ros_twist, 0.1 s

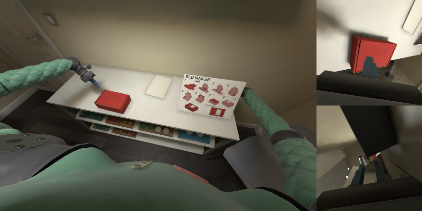R 886 -364 81, 2 100 -9, -20 -8 -98, 28. L 636 621 158, -3 -50 -87, -5 -86 50, 0. Base. Head 12 54. Camera 134 18 759, 57 12 -82, 21 -98 0

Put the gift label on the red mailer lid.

right_twist: {linear: {x: 0.007, y: 0.017, z: 0.001}, angular: {x: 0.05, y: 0.02, z: 0.00}}
right_gripper: {position: 0.024}
left_twist: {linear: {x: 0.000, y: 0.000, z: 0.000}, angular: {x: 0.00, y: 0.00, z: 0.00}}
left_gripper: {position: 0.000}
cmd_vel: {linear: {x: 0.000, y: 0.000}, angular: {z: 0.00}}
head: {pan: 0.00, tilt: 0.00}
